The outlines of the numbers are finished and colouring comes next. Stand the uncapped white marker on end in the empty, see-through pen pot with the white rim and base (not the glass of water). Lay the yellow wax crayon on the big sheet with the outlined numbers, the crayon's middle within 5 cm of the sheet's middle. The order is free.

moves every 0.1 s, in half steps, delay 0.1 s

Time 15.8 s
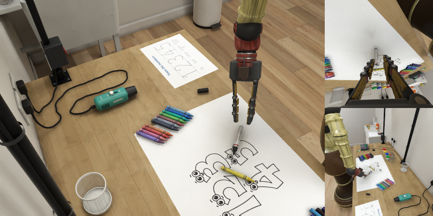C548 R558691410497579439592479467030e574531442

R501520504
hold
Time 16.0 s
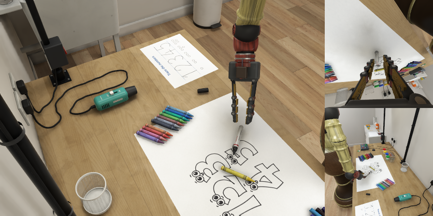C548 R558694412496576435590475465030e575537447

R500502498
hold
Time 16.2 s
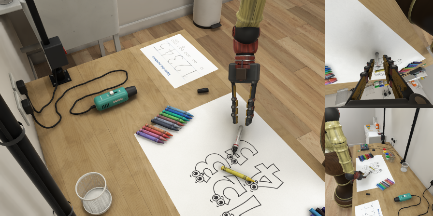C548 R558695412496576435590475465030e574539448

hold
hold
hold
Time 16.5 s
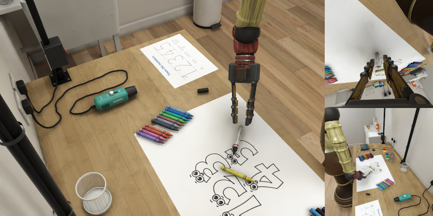C548 R558695412496576436590476465030e574538447

R501498496
hold
hold
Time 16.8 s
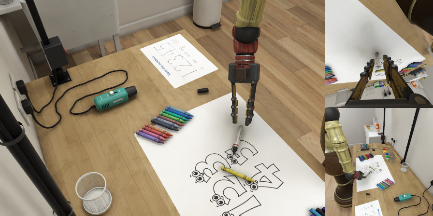C548 R558695412496577436590476465030e574538447

R500496498
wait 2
R500500498500500500494
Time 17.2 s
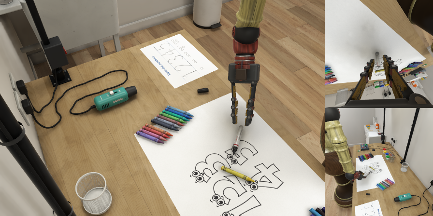C548 R558695412496577436590476465030e574538447

R500504498
R500508498
